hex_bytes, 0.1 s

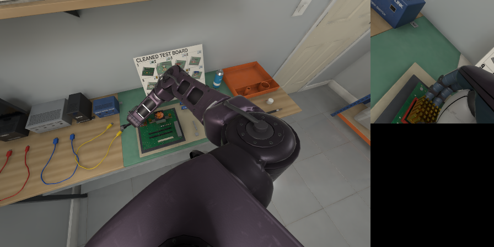R -260 653 366, 0 100 0, -32 0 95, 27, tips 13 19 104, 20 59 105, 5 59 105, -9 36 47, -18 35 43. Base. Head -42 62. Camera 703, 0 88 47, 100 0 0

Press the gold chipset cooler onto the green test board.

8007FD80D800800800D96800800800800800800800800800800800800800800800800800800800800
